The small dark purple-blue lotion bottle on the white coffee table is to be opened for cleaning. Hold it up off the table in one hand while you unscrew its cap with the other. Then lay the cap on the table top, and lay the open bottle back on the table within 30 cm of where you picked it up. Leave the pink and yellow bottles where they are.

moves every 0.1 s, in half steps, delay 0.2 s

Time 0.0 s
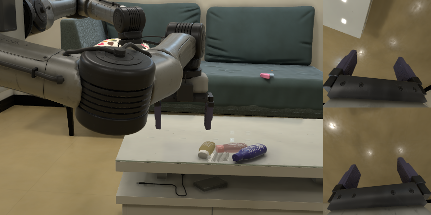C514 R513568468500600503600500500094e485532390 L481562556508600495519493402094e427505622

hold
B500502503
B500506511
B500513523
B500520535
B500526546
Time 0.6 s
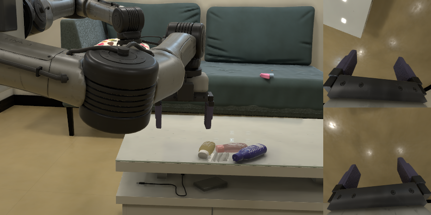C514 R514568471500600503600500502094e486532392 L480562558508600495521493403094e425505623

B500532556
B502538565
B505542571
B508546577
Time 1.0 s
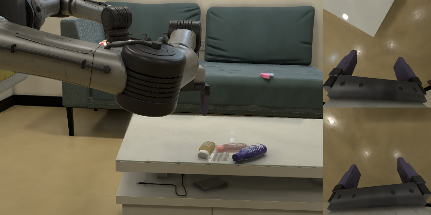C514 R513568504500600503598500518094e500532423 L466562585509600496537493407094e401505640

B510547581
B513549584
B515548583
B518545581
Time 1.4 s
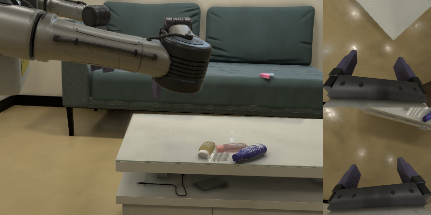C514 R510567545499600503593500537094e511532456 L448562615510600498554493416094e376505653

B520541578
B521538574
B520534567
B519528559
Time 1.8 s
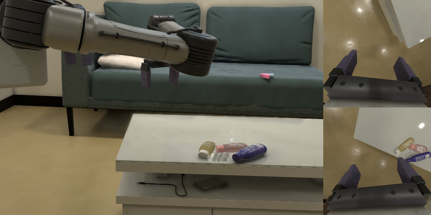C514 R498568594499600503580500560094e521531515 L420562646510600500574493433094e337505666

B517522550
B514516539
B510511528
B506506516
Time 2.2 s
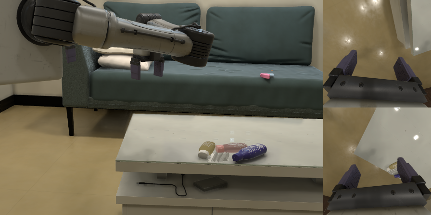C514 R488568619498600503571500570094e523531540 L404561659510600502582493443094e321505667

hold
hold
hold
hold
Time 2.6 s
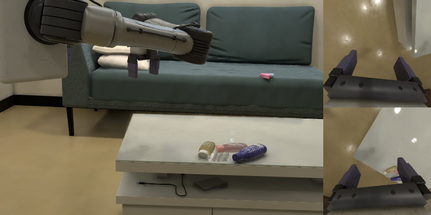C514 R486568625498600502569500573094e523531551 L400562662509600502584493447094e315505667

hold
hold
R511504495500504500500 L506500498502504499500
R526510485500512500500 L516502492503508498500
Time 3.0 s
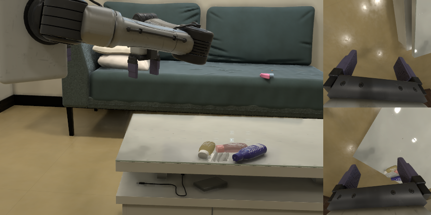C514 R486568624498600503569499573094e523532550 L400562662509600502584493447094e315505667

R547518473502520499500 L532506486504516495500
R564524467502528496478 L543508481506522494460
R576528462502532496500 L549508480509528492460
R579530460503536498500 L551508478512528492460
